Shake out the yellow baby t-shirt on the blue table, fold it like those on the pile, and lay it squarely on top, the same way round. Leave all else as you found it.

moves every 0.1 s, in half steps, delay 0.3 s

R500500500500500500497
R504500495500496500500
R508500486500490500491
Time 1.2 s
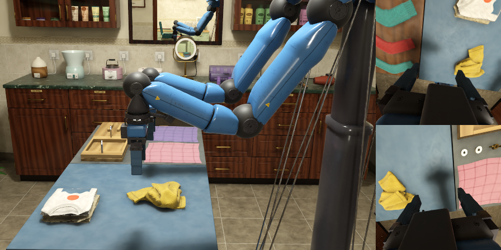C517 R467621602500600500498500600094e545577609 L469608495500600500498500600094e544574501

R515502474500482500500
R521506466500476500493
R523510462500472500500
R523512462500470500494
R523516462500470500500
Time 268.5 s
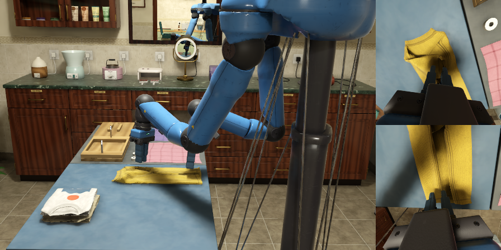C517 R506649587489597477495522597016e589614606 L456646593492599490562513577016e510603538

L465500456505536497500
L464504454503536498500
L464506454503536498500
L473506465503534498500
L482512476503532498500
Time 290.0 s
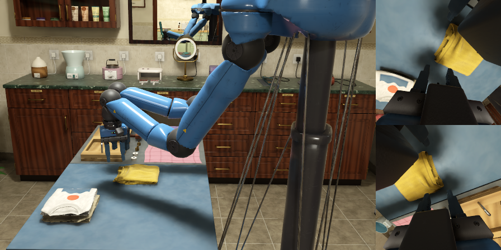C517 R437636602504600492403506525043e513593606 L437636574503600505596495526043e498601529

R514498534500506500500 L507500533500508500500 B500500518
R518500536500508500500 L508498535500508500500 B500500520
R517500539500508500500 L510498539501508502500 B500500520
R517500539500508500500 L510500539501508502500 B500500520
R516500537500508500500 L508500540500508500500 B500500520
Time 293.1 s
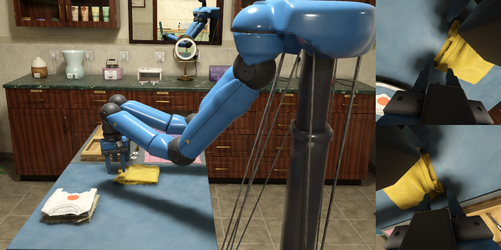C517 R436649602505599491403507524043e510610605 L436649574505600506597494525043e498608529

R501516502499492484500 L502516499502508485500
R503516501 L504518500
R504518500501498497500 L504518500501502497500
R507520500 L504518500
R504518500 L504516500
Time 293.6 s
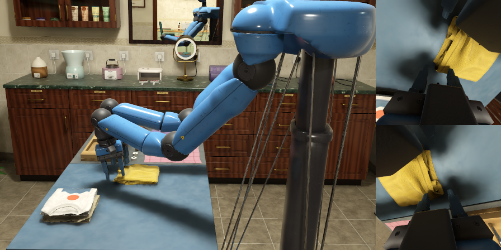C517 R436654603519598491404520517047e504605606 L436654574519598507596480518047e494604529

R503514501 L503516501
R500510500 L500512500
hold
hold
hold
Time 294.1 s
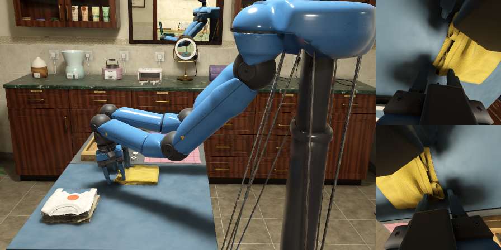C517 R437658603520598492404521517047e505606605 L437659574519598507596480518047e494604529

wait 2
R500504500 L500504500
R497506499498500501500 L500504500501500497500
hold
L500506500
hold
R499506498500500500497 L500506500500500500497
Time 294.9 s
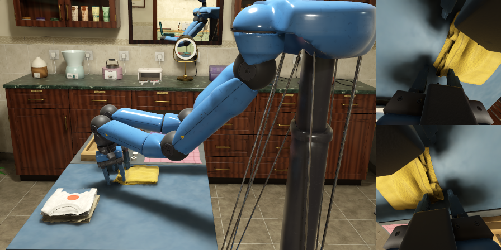C517 R437659603519598491404520517046e505606606 L437659574520598507596479517047e494604529

hold
R500506500499500498494 L503506501501500497493
R502506499
R502506499500500496500 L506504501501500494496
R503506498499500494500 L506504501500500493500
R506506499497500492500 L506504501500500493495
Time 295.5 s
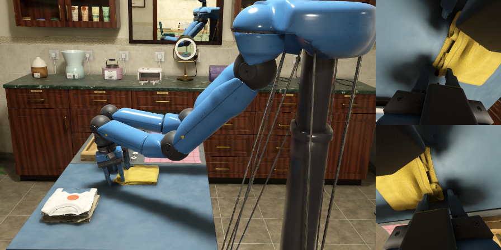C517 R437659603519598492404520517046e505606605 L437659574520598507596479517040e494604529

R507504500497500492492 L507504500500500493500
R509506499499500491489 L507504500500500493497
R509504499500500493500 L508504502500500493500
R508504497500500493495 L508504502499498491495
R511504498499500491500 L510504501501498490500
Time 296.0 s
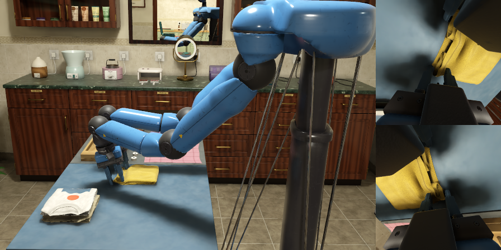C517 R437659602523597491405525517030e503604606 L437659574524597507595475517029e492603529

R508504497498500489500 L508504502501500490500
R509504499500500488500 L508504502501500490500
R509504499499500491500 L508504502501500490500
R509506499499500494500
hold
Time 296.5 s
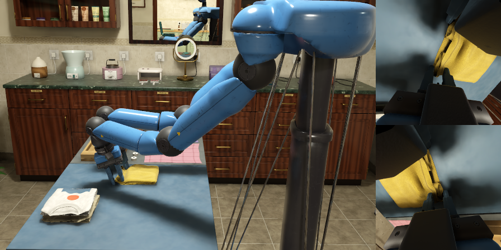C517 R438659602530595491406531517026e500601605 L438659574531595507593468518025e489600530

hold
hold
L507506500
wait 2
R506506499500500500495 L507506500500500500496
R506506499499500503490 L507504500499500503492
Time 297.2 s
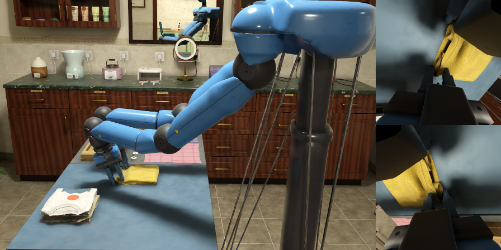C517 R438659602532594492407533517026e500601605 L439659574533594507592466518025e489599530

R509504499499500498500 L508504502501500497500
R511504498499502491500 L508504502502500492500
R506502499500502488500 L504502500501500490497
R504502500500500488496 L504502500500500488494
R504502500499500487500 L503502501500500488500
R504502500499500487497 L504502502500500488497
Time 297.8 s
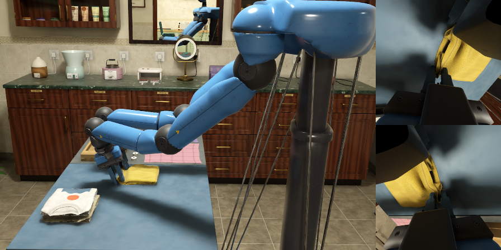C517 R440659602533594492408534518016e499600605 L440659574535593507592464518015e488598531

R504502500499500487500 L506502501500500488500
R504500500500500488495 L506502501500500488495
R504500500500500493500 L504502500500500493495
L502500499
R502500499 L503500501
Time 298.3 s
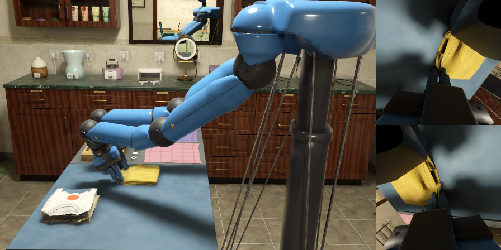C517 R441659602545589491413546517004e493593606 L441659574545589507587454518006e483591533

R502500499
R502500499 L503500501
R502500499
hold
hold
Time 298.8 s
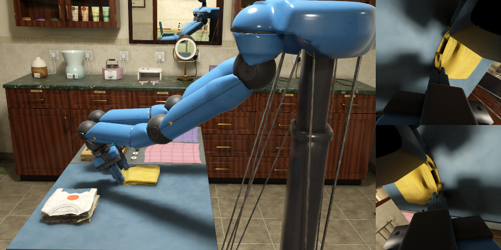C517 R441659602546588491414547517004e493593605 L442659574547588507586452518005e483592532

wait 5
R501496502 L500496500
R501482502e500480500 L500484500e498480501
R500468500e497460499 L500468500e498460501
R500460500e497454499 L500458500e498454501
R502466499e499464498 L502466499500500500490e500466500
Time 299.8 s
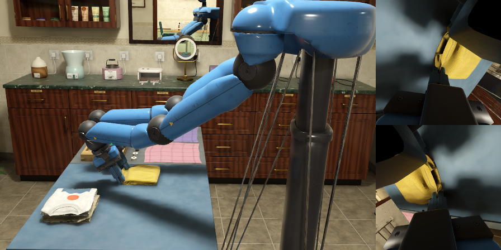C517 R441658602546588491414547517004e493592605 L442658574547588507586453518005e483591532

R502480499e499478498 L500480500e498480501
hold
hold
hold
hold
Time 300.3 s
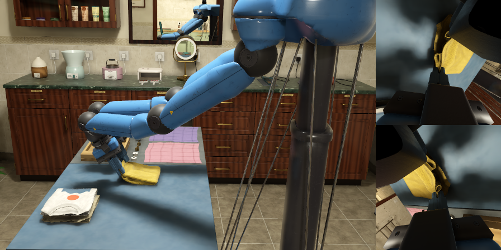C517 R442650602546588491414547517004e493584605 L442650574547588507586453518004e483583532

hold
hold
hold
hold
R500504500 L500504500
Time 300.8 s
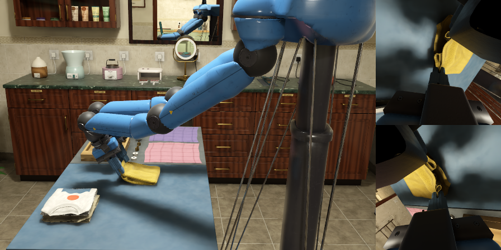C517 R441650602546588491414547517004e493584605 L442650574547588507586453518004e483583532

R500508500501500502500 L500510500499500503500
R498514501500500504500 L500514500500500504500
R497518499501498506500 L502518499499500506500
R499520498501498506500 L500520500500500507500
R500518500500500507513 L500518500500500507512
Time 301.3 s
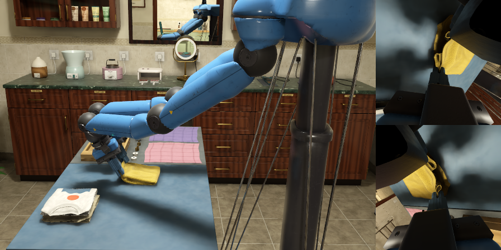C517 R441652602545589491413546517004e493584605 L442652574545589507587454518004e483584532

R500514500499500506500 L500514500500500507500
R498512501500500507528 L498510501500500507528
R496504500500500512500 L497504499499500510500
R496498500500500514540 L496500498501500513540
R496494500500500514500 L496496498501500516500
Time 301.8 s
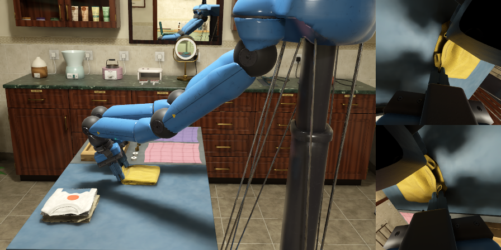C517 R441656602540591492410540517004e496588605 L441656575540592507590460518004e486587532

R497494502500500514524 L496494498501500516522
R497496502500500514500 L494494499500500514500
R496496500501500516509 L494494499500500514509
R494494501501500516500 L494494499500500514500
R496494500500500514504 L496494498500500514504
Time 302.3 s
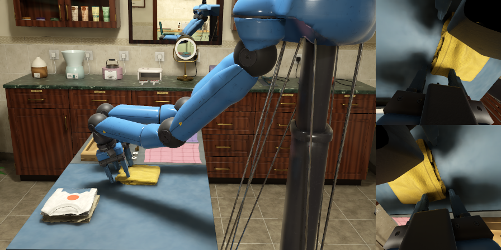C517 R439656602527596491405528517053e503595605 L440656574526596507595473518053e493594529

R498494501500500512500 L497494499500500512500
R498494501500500507500 L499496498501500509500
R498498501500500504500
hold
L500500500
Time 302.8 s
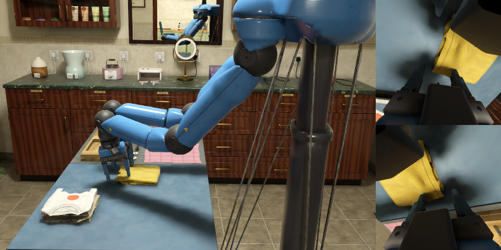C517 R438654602515599492403516517066e509600605 L439654574515599507597484518066e498599527

hold
hold
R497498499 L497500499
R493500500 L494500501499500503500
R490500499499500503500 L489500502499500506500
R491502501499500506500 L489502502
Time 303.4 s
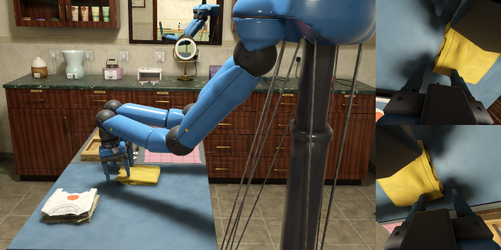C517 R438654602514599492403515517066e509600605 L439654574514599507597485518066e498599527

R494504501 L491502501500500504500
R496504500499502503500 L496504500500500504500
R499506498499502503500 L500508500
R502510499499500503500 L502510499499500503500
R503510501 L502508499
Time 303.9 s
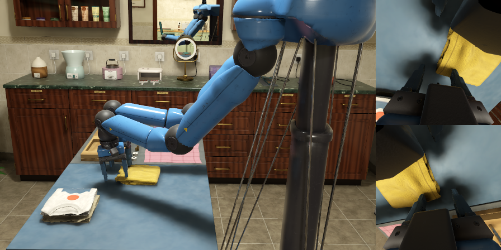C517 R436655603511599491402513517066e509600605 L436655574511599507598488518066e498599528

R503508501499500503500 L504508500499500503500
R507506500 L507506500
R512504500 L510504501
R512502500 L510502501
R510502501 L512504500
